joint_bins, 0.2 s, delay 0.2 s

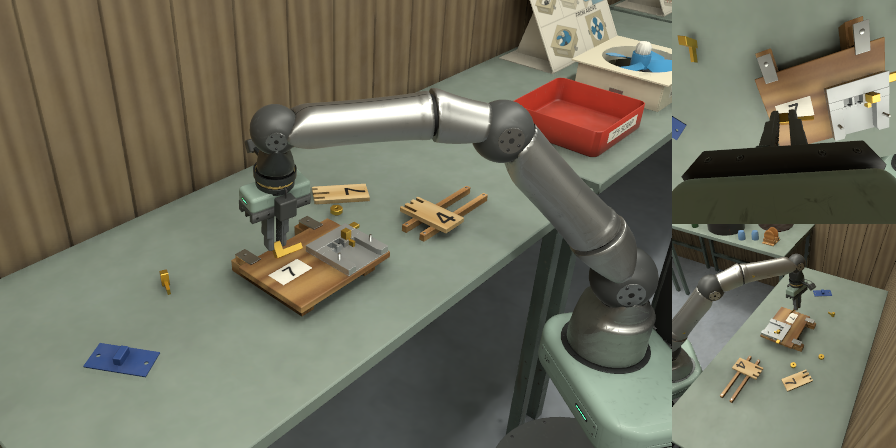R joints 15 36 12 57 -14 86 64, 652 -118 929, 3 -11 -99, -93 -37 2, 13. Torso joints 292. Base. Camera 763 920 1641, -17 -82 -55, -98 21 0

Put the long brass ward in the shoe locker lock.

119 130 112 126 123 147 174 0 128 128 128 128
